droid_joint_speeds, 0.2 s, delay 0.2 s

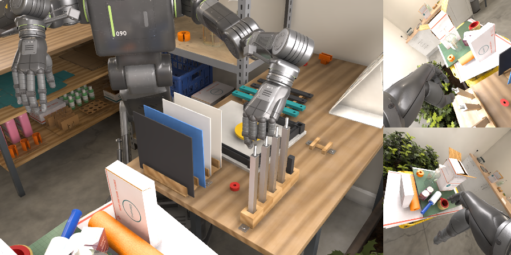R joints 96 42 -72 99 67 -90 53, 539 -183 1161, 0 0 -100, 100 0 0, 96, tips 15 -12 123, 21 106 124, 4 106 125, -13 107 122, -28 104 102. L joints 82 22 -20 31 54 -87 -50, 671 313 1076, 0 -1 -100, -71 71 -1, 18, tips 15 -23 124, 15 -70 126, 6 -43 74, -10 -40 66, -21 -39 60. Torso joints 335. Base. Camera 1428 137 1629, -83 3 -56, 7 100 -5

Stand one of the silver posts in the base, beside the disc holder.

[0.00, 0.00, 0.00, 0.00, 0.00, 0.00, 0.00, 0.00, 0.000, 0.000, 0.000, 0.000, 0.000, 0.000, 0.000, 0.000, 0.000, 0.000, 0.000, 0.000, 0.000, 0.000, 0.000, -0.15, 0.00, 0.01, 0.05, -0.01, 0.11, -0.02, 0.81, 0.000, 0.000, 0.000, 0.000, 0.000, 0.000, 0.000, 0.000, 0.000, 0.000, 0.000, 0.000, 0.000, 0.000, 0.000, 0.000, 0.000, 0.000, 0.00]
